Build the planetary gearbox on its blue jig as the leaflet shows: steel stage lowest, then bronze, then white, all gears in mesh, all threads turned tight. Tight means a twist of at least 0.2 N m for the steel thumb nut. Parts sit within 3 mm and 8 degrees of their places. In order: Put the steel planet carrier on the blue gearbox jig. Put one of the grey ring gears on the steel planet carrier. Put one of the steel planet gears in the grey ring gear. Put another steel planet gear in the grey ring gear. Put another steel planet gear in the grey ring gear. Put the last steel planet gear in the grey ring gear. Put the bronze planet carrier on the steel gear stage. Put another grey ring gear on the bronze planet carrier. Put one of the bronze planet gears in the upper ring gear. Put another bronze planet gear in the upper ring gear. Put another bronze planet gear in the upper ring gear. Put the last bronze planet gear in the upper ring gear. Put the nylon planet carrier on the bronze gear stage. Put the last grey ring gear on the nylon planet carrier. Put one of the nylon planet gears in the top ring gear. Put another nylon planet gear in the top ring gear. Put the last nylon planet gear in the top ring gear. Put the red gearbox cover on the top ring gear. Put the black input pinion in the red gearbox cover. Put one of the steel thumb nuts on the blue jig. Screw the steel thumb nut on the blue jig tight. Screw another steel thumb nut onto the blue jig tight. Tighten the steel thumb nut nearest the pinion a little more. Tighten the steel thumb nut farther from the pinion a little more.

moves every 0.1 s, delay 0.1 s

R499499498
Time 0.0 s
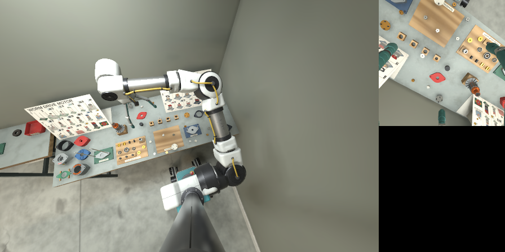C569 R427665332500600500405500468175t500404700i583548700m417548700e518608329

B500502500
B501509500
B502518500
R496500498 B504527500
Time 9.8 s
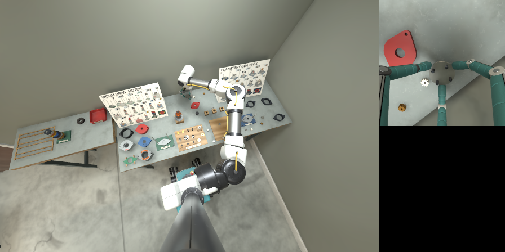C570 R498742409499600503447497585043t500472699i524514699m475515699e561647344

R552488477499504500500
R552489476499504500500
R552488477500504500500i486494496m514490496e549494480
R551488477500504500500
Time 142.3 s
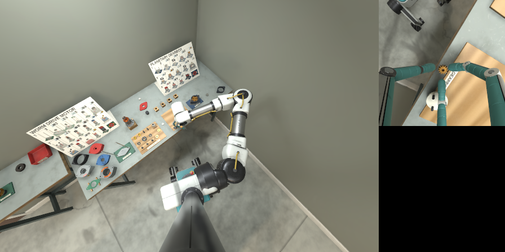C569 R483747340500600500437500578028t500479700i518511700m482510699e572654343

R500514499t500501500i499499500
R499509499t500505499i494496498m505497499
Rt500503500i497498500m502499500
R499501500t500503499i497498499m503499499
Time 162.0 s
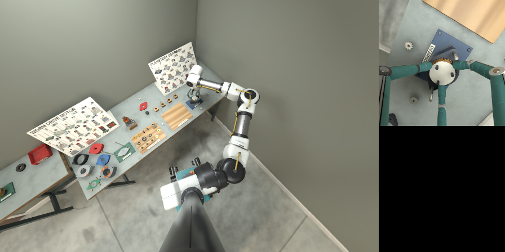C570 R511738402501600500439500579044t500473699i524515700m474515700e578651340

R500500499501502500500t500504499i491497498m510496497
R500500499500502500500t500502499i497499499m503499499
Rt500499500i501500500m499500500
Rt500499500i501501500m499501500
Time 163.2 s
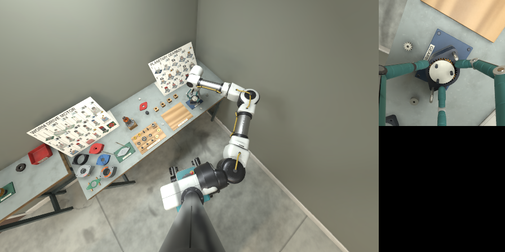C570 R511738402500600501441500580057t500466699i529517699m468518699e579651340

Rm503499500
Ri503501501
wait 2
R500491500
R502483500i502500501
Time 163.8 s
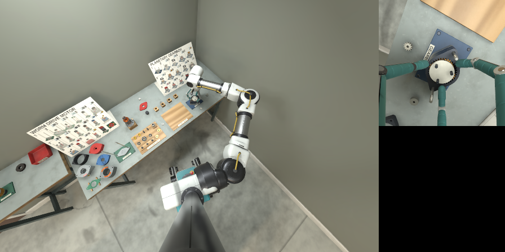C570 R511738402500600501441500580057t500466699i531518699m470517699e579651340

R505475502i500500501e501487499
R509472504t500499500i499500500m499500500e503487498
R515474506500501499500i498500499
R520477510t500498500i500500499m498501500
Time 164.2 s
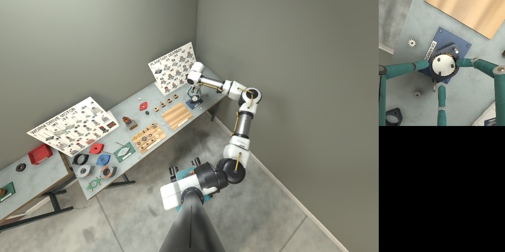C570 R513731403500600501441500580058t500465699i532518700m470517699e579648340

R526483512501501499500m499501500
R530487515501500499500t500497500i502501500m498502500
R536494517501500498500
R542499521501500498500t500497500i502502500m497502500
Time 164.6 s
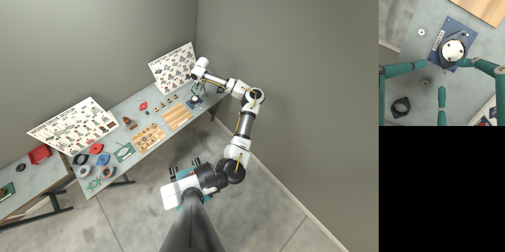C570 R522726408501600501441500581062t500462699i532518699m468519699e582646338

R549505524502500498500t500497500i503502500m497501500e510506497
R554509527502500498500m497501500e509507497
R558513529502500498500t500497500i503502500m497502500e507507497
R559515530502501498500t500497500i503501500
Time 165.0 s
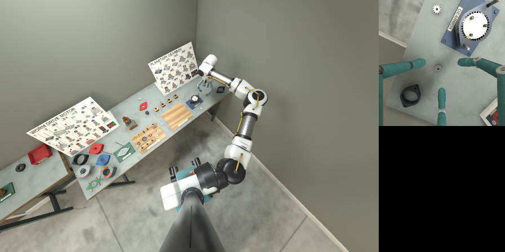C570 R537728416503600503441500581068t500459699i535520699m465520699e586647336

R561517530502501497500t500496500i504502500m496502500
R561518530m497501500
R560520529502500497500t500496500i504502500m496502500
R556521528503500498500i502501500e487515508
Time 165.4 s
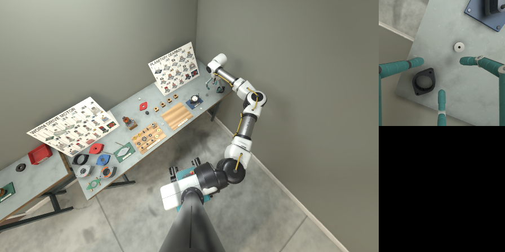C570 R554733424505600504442500581076t500455699i539522699m461522699e586651336

R548522523503500498500t500497500i503502500m497502500
R538522518502500498500
R525520512
R514517506
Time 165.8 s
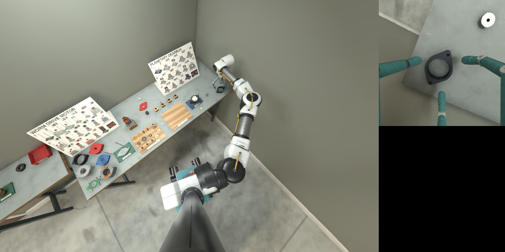C570 R572741434507600505442500581084t500452699i542524699m458524699e583655338

R505511502501500499500
R502505499
hold
hold
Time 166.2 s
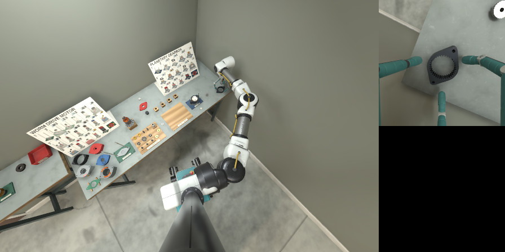C570 R574745435508600506442500581084t500452699i542524699m458524699e580658339

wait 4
R499497497
hold
hold
R499498497
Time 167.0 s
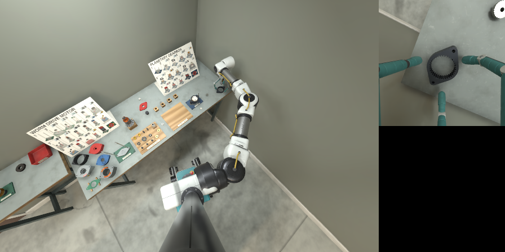C570 R574745435508599506442500581084t500452699i542524699m458524699e580658339

hold
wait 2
R499506499
R498514501
R498519501
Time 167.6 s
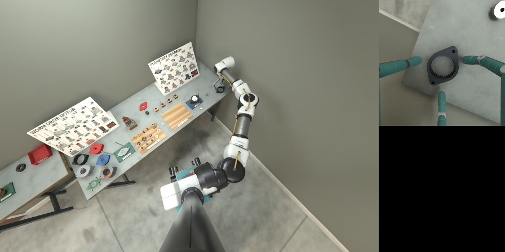C570 R574746435508599506442500581084t500452699i542524699m458524699e580658339

R498517500
R499511498
hold
hold
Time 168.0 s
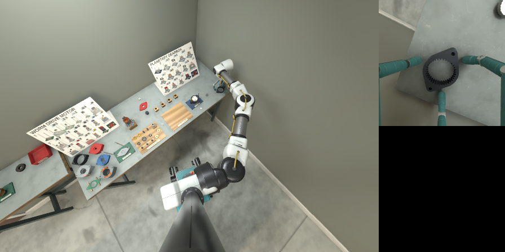C570 R574752436508600506442500581084t500452699i542524699m458524699e578662340

Rt500503500i497499500m503499500
Rt500508500i493496500m507496500
Rt500502500i498499500m502499500
Rt500506500i492495500m508495500
Rt500510499i486492498m513492498
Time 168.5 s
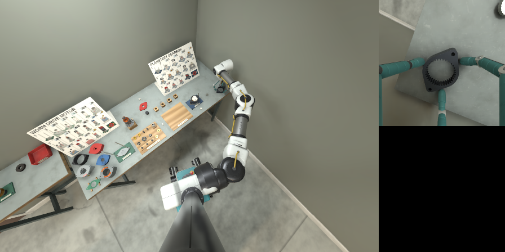C570 R574752436508600506442499581074t500457699i538522699m463522699e577662340

Rt500512499i484491498m515491498
Rt500513498i486492497m514491497
Ri487492498
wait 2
R498493497t500517497i482488496m519487496
R497486497t500518497i481487496m520486495
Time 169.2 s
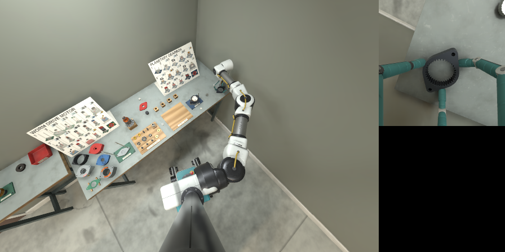C570 R574752436508600506442500581066t500460699i533520699m466520699e577662340

R494478495
R490471493m520486495
R484467489e509482496
R479467486500499500500
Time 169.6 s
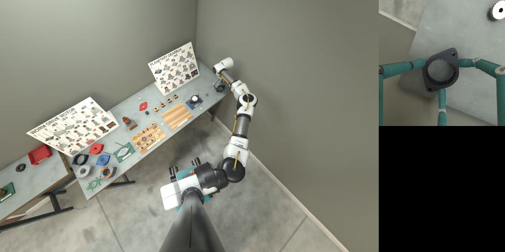C570 R572746435508599506442500581065t500460699i533520699m467520699e580659339

R473468483
R468471480
R462473478500499500500
R457475476
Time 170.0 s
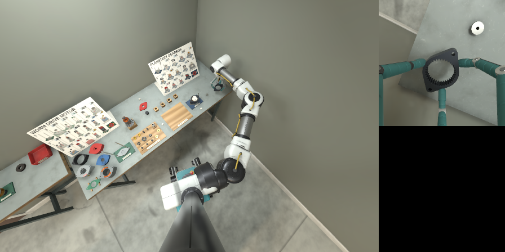C570 R564737430508599507441499581065t500460699i533520699m467520699e584653337

R450476472500498500500e502489499
R445477469e499488500
R441479466499498500500e495488501
R438480465e491489503
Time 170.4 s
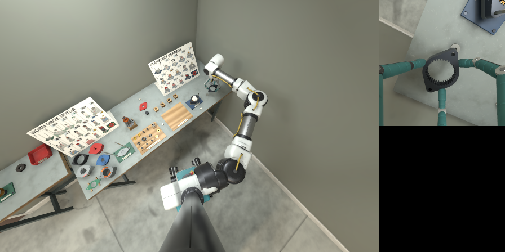C570 R548730422508599507440499580065t500460699i533520699m467520699e587649336

R437481465499498501500i482486495m519485495
R437481465
R438482466
R441484467500499500500e481493507
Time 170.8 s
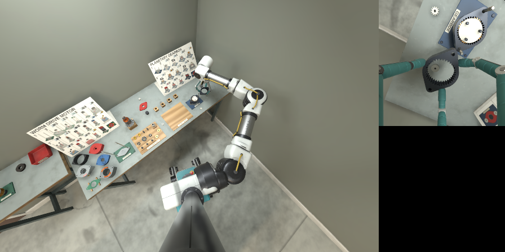C570 R528725412507600507438499579065t500460699i533519699m467520699e584646337

R450491472500499500500e481494507
R460498478
R474506485
R485510491499499501500
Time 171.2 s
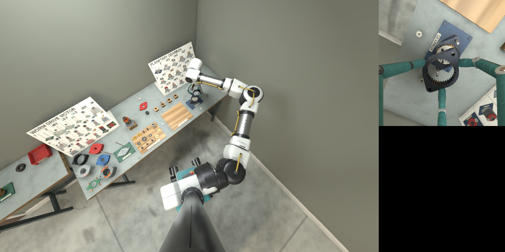C570 R513723404508599507438499578065t500460699i533519699m467520699e579643339

R494509495
hold
hold
hold
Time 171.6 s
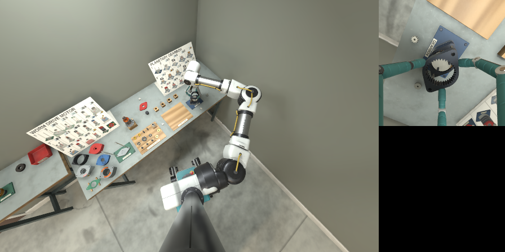C570 R511726402507600506437500578065t500460699i533519699m467520699e577645340

Ri482486495m518484495
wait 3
R500498499
R500498500
hold
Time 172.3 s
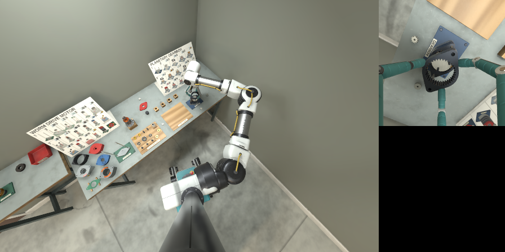C570 R511726402507600506437500578065t500460699i533519699m466519699e577645340

R499498499
hold
hold
R499500498i483485496
R499502499
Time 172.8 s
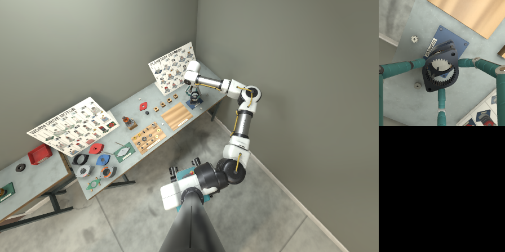C570 R511726403507600506437500578065t500460699i533519699m466519699e577645340

R499504499
R499505499
R499508499
R499511498
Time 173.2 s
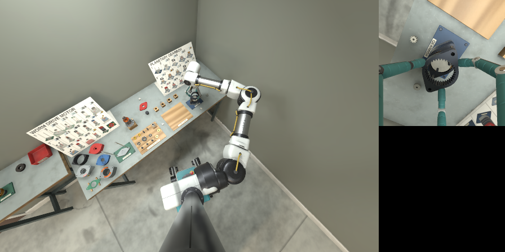C570 R511728403507600506437500578065t500460699i533519699m466519699e577646340

R499517499
R499521499
R500520499
R500516498
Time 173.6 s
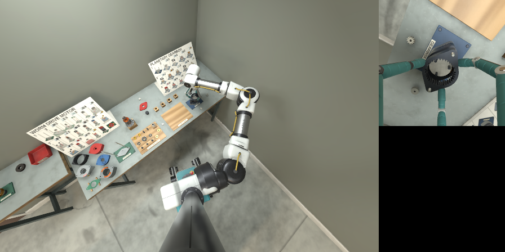C570 R511734403507600506437500578065t500460699i533519699m466519699e577648340

hold
R499503498t500514498i488489497m514488497
Rt500505499i496496499m505496499
Rt500499500i501500500m499500500
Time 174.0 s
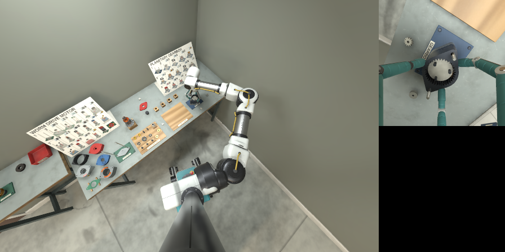C570 R511737403507600506437499578066t500459699i533519699m466519699e577650340

Rt500499500i501501500m499501500
Rt500499500i502501500m498501500
Rt500498500i502501500m498501500
Rt500495500i506503500m495503500
R500499499t500495500
Rt500498500
hold
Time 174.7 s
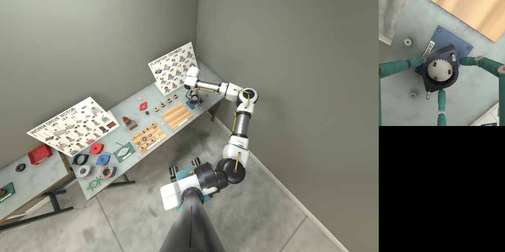C570 R511737403507600506437500578079t500453699i539522699m461523699e577650340

hold
hold
R499490498t500501500i498499500m502499500e499494500
R500481496t500506500i493496500m507496500
R502472493t500502500i498499500m502499500
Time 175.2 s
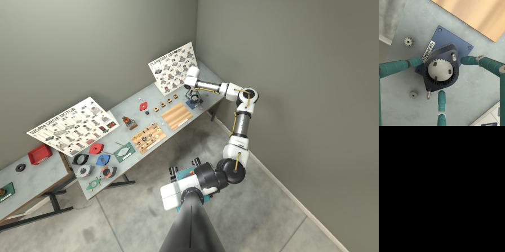C570 R511736403507600506437500578079t500454699i539523699m461523699e577650340

R505469490500501500500t500505500i496498500m504498500
R509474486499503501500t500505500i496498500m504498500
R513482482499505501500t500507500
R519493477499507502500i496498500m504498500
